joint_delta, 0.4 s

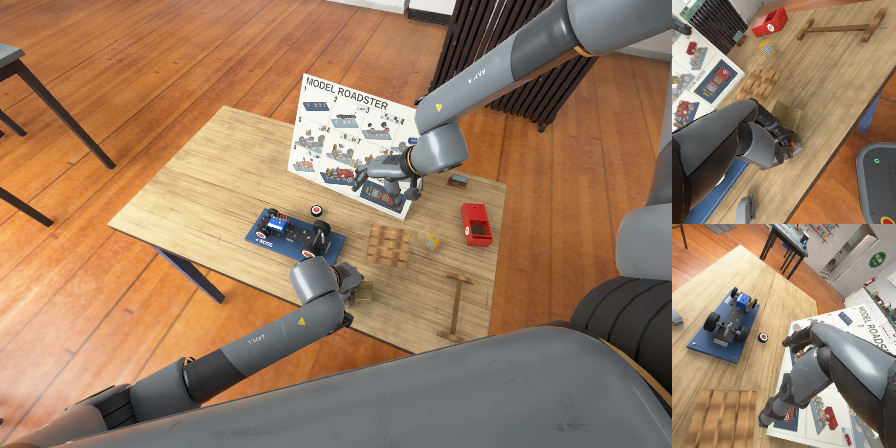R joints 112 57 -148 101 -131 -5 -114, 521 -209 176, -1 -1 -100, 77 64 -1, 96, tips 17 -13 122, 29 106 123, 6 107 125, -18 107 121. L joints 15 20 -71 103 11 -63 22, 339 -84 29, -12 14 -98, -56 81 18, 0, tips 16 -41 123, 24 -55 124, 6 -54 124, -13 -40 63. Torso joints 795. Base. Head -13 58. Camera 118 -15 735, 52 -12 -85, -22 -98 0

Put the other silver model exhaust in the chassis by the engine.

Rt500500500i500500500m500500500r500500500 L502503501509504494498500t504476489i499513495m500511494r500500497 B500500500 E501500
